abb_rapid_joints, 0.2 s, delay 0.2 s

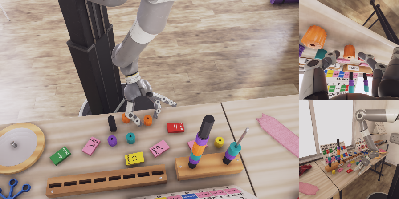R joints 33 80 -10 130 12 -78 -61, 350 -255 34, 49 -30 -82, 52 85 0, 55, tips 0 -40 175, 30 125 157, 0 38 178, -30 124 157. Torso joints 979. Base. Camera 609 -735 896, -27 53 -80, 89 46 0
MoveAbsJ [32.8,79.8,-9.6,130.5,11.8,-78.1,-60.9], vmax, fine, tool0;
g_MoveTo 55.0;
Set_thumb [0.0,-40.2,175.5];
Set_index [30.3,124.8,156.8];
Set_middle [0.0,38.1,177.9];
Set_ring [-30.3,124.2,157.0];
Set_torso [979.3];
Set_base [0.0,0.0,0.0];

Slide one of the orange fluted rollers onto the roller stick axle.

MoveAbsJ [32.7,79.8,-9.6,130.5,11.8,-78.0,-60.9], vmax, fine, tool0;
g_MoveTo 29.8;
Set_thumb [0.0,-27.2,175.5];
Set_middle [0.0,24.0,177.9];
Set_ring [-30.3,124.0,157.6];
Set_base [0.2,0.0,0.0];
